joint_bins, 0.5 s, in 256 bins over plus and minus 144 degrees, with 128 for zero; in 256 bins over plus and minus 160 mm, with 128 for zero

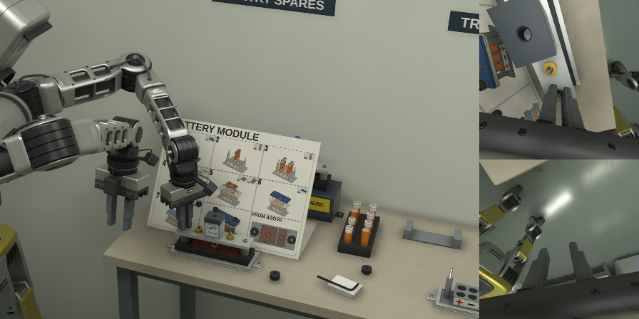R joints 117 1 -111 96 -61 79 12, 348 27 196, -5 -17 -98, 95 -30 0, 32. L joints 98 48 -118 101 -89 68 -168, 443 235 75, 0 0 -100, -64 -77 0, 9. Torso joints 477. Base. Camera 842 -1295 1078, -15 88 -46, 98 18 3

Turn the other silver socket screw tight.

128 128 128 128 128 128 128 73 128 128 128 128 128 128 144 44 128 128 128 128
